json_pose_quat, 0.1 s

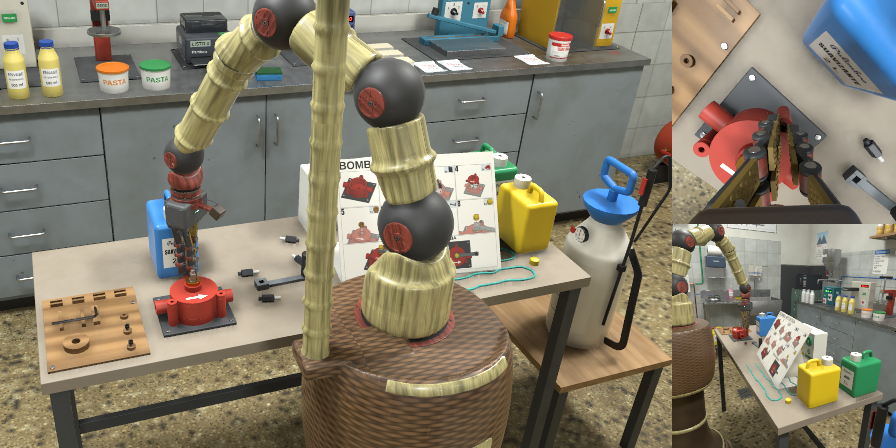R 475 321 85, 1 0 -100, 73 -68 1, 7. Base. Camera -930 528 1012, 81 -32 -50, -33 -94 6
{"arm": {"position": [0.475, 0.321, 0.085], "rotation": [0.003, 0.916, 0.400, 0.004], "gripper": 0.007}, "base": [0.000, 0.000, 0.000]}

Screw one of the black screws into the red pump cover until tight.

{"arm": {"position": [0.473, 0.323, 0.084], "rotation": [0.003, 0.991, 0.136, 0.002], "gripper": 0.000}}
